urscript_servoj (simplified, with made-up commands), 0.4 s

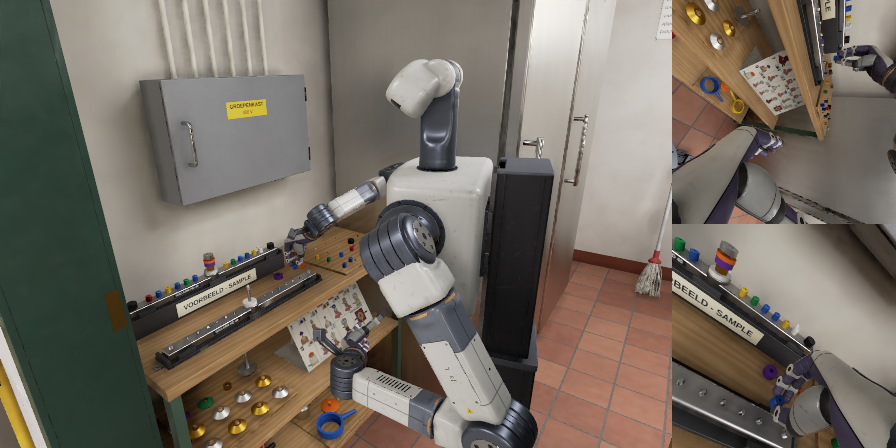R joints 73 55 -93 118 -152 79 -86, 547 -249 84, 11 -4 -99, 93 -35 12, 7, tips 15 35 124, 24 58 125, 6 56 125, -10 43 56, -22 42 51. L joints -36 7 -14 122 77 -64 45, 215 -46 53, -29 -92 26, -64 38 66, 96, tips 15 12 123, 21 -106 124, 4 -106 125, -13 -107 122, -28 -104 102. Torso joints 693. Base. Camera -86 813 662, 38 -86 -34, -92 -39 -4
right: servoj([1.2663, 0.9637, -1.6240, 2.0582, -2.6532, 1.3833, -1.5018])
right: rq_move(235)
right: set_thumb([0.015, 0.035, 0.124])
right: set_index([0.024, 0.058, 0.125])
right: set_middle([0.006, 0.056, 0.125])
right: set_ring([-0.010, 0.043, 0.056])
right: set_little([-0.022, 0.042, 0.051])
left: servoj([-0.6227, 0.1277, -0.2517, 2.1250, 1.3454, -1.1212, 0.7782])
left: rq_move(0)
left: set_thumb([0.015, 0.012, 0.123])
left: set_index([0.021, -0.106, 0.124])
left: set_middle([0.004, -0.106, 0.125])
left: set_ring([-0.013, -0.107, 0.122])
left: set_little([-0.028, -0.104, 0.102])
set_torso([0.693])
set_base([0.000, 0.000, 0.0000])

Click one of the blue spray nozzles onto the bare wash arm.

right: servoj([1.2626, 0.7749, -1.6307, 2.0154, -2.6481, 1.5339, -1.3966])
right: rq_move(255)
right: set_thumb([0.017, 0.048, 0.119])
right: set_index([0.023, 0.050, 0.122])
right: set_middle([0.006, 0.050, 0.122])
right: set_little([-0.021, 0.042, 0.051])
left: servoj([-0.6232, 0.1274, -0.2526, 2.1259, 1.3433, -1.1208, 0.7790])
set_base([0.000, 0.000, 0.0004])
